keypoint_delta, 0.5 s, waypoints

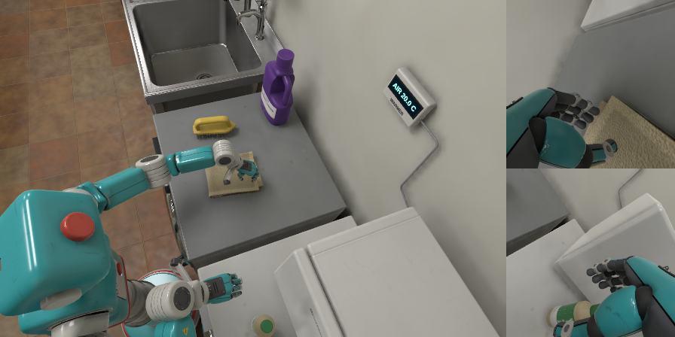R -14 664 74, 8 100 3, 94 -9 34, 52, tips 10 -1 82, 14 62 83, 2 62 83, -8 62 81, -19 62 71. L 50 844 427, 0 100 0, -100 0 0, 27, tips 10 -12 82, 14 -49 83, 3 -49 82, -8 -49 80, -19 -51 72. Camera 906, 7 87 48, 100 -8 0

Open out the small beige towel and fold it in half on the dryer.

R500500500504500501496501498t500500500i500501500m500500500r500500500l500499500 L501512501505501499496501499t500500500i500500500m500499500l500500500
